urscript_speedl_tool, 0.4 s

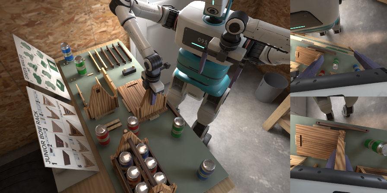R 35 834 641, 0 100 0, 50 0 -87, 20. L 303 633 612, 0 100 0, 80 0 -59, 128. Base. Camera 967, 0 78 62, 100 0 0

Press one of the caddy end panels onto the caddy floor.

speedl(in_tool([0.001, -0.001, 0.039, 0.00, 0.00, 0.00]), a=5) # right
rq_move(255) # right
speedl(in_tool([0.000, 0.000, 0.000, 0.00, 0.00, 0.00]), a=5) # left
rq_move(0) # left
set_base([0.000, 0.000, 0.000])
